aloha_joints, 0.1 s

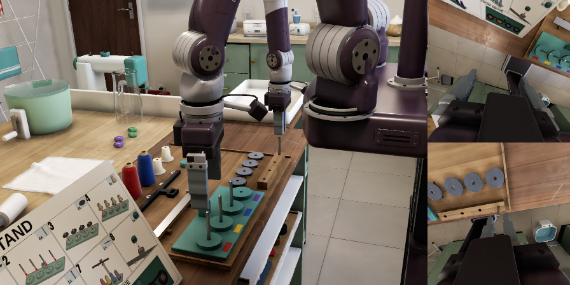R joints 25 36 35 115 1 -6 -26, 294 -298 122, -1 0 -100, 1 -100 0, 22. L joints 51 8 28 119 1 25 -41, 244 411 283, 0 -1 -100, 18 -98 1, 94. Torso joints 908. Base. Camera -40 1059 650, 35 -86 -38, -93 -36 -4
[0.886, 0.136, 0.488, 2.079, 0.013, 0.444, -0.717, 1.00, 0.437, 0.627, 0.612, 2.011, 0.014, -0.097, -0.457, 0.23, 0.908, 0.000, 0.000, 0.000]

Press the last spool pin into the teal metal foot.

[0.886, 0.135, 0.487, 2.079, 0.013, 0.445, -0.717, 1.00, 0.436, 0.625, 0.612, 2.011, 0.020, -0.096, -0.462, 0.23, 0.908, 0.000, 0.000, 0.000]
